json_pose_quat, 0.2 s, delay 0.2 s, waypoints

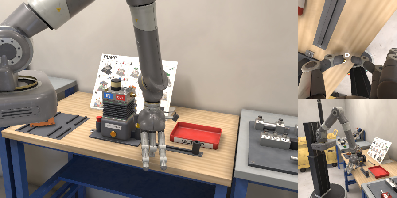R 499 12 799, 0 0 -100, -30 -95 0, 19, tips 0 -22 158, 30 122 160, 0 20 160, -30 124 158. Base. Camera 46 -879 1354, 42 85 -33, 90 -43 4
{"arm": {"position": [0.499, 0.012, 0.799], "rotation": [0.000, -0.988, 0.154, 0.001], "gripper": 0.019, "thumb": [0.000, -0.022, 0.158], "index": [0.030, 0.122, 0.160], "middle": [0.000, 0.020, 0.160], "ring": [-0.030, 0.124, 0.158]}, "base": [0.000, 0.000, 0.000]}

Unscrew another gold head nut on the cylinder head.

{"arm": {"position": [0.499, 0.012, 0.929], "rotation": [-0.004, -0.997, -0.083, 0.002], "index": [0.030, 0.126, 0.155]}}
